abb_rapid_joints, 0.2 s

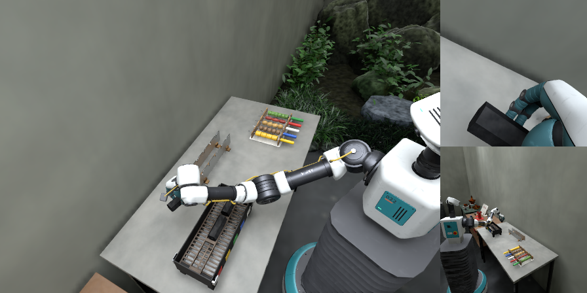R joints 60 30 60 -11 -101 53, 558 -566 184, -1 8 -100, 18 -98 -8, 32, tips 15 23 124, 23 70 125, 6 70 125, -10 43 56, -22 42 51. Torso joints 293. Base. Camera 731 28 1030, -40 -60 -69, -79 61 -6
MoveAbsJ [60.3,29.6,60.3,-10.8,-100.8,53.4], vmax, fine, tool0;
g_MoveTo 32.4;
Set_thumb [15.0,22.7,124.1];
Set_index [23.4,70.1,125.1];
Set_middle [5.9,70.1,125.0];
Set_ring [-10.0,42.9,56.2];
Set_little [-22.0,41.5,50.8];
Set_torso [293.0];
Set_base [0.0,0.0,0.0];

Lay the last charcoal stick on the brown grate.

MoveAbsJ [60.6,29.7,59.4,-10.8,-100.2,53.4], vmax, fine, tool0;
g_MoveTo 17.9;
Set_thumb [15.8,39.7,120.1];
Set_index [22.5,61.7,123.3];
Set_middle [6.3,61.8,123.0];
Set_ring [-10.1,43.1,56.1];
Set_little [-21.7,41.5,50.7];
Set_base [-37.5,26.0,6.2];
